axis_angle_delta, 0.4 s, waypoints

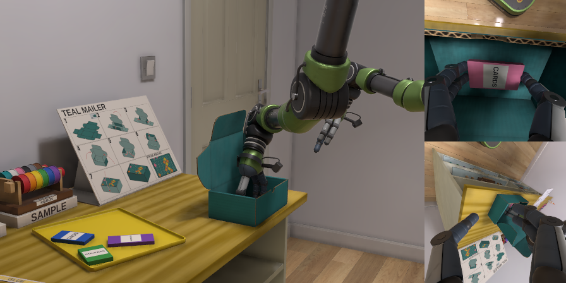R 528 -153 155, -16 66 -73, -75 40 53, 59, tips 0 -39 146, 12 38 147, -12 38 147. L 491 139 23, 1 0 -100, -45 89 -1, 88, tips 0 53 146, 12 -52 147, -12 -52 147. Base. Camera -614 987 478, 82 -54 -20, -55 -84 1

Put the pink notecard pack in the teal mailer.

right position: 0.0 0.0 0.0; gripper: 6.0; thumb: 0.0 0.0 0.0; index: 0.0 0.0 0.0; middle: 0.0 0.0 0.0
left position: -0.1 0.0 -0.3; rotation: 0.31 0.69 0.66 0.8; gripper: 8.9; thumb: 0.0 0.1 0.0; index: 0.0 -0.1 0.0; middle: 0.0 -0.1 0.0
base: 0.0 0.0 0.0
